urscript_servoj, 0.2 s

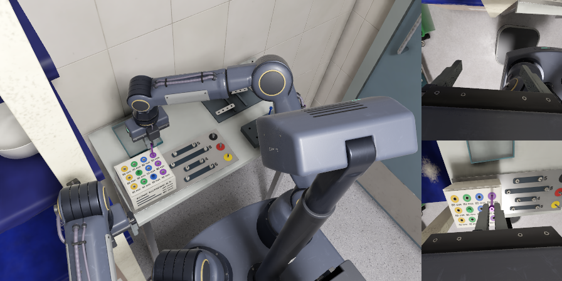R joints -27 49 25 75 -33 78 59, 445 96 1025, 0 0 -100, 1 -100 0, 9. L joints -34 -36 -17 119 -29 101 16, 191 313 1123, 0 0 -100, 0 -100 0, 110. Torso joints 515. Base. Camera -126 276 1944, 45 -31 -84, -52 -85 4
servoj([-0.4721, 0.8571, 0.4410, 1.3015, -0.5772, 1.3542, 1.0248]) # right
rq_move(234) # right
servoj([-0.5853, -0.6208, -0.2899, 2.0855, -0.5048, 1.7645, 0.2859]) # left
rq_move(0) # left
set_torso([0.515])
set_base([0.000, 0.000, 0.0000])

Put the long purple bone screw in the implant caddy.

servoj([-0.4586, 0.8879, 0.4189, 1.3628, -0.5969, 1.2627, 1.0435]) # right
rq_move(255) # right
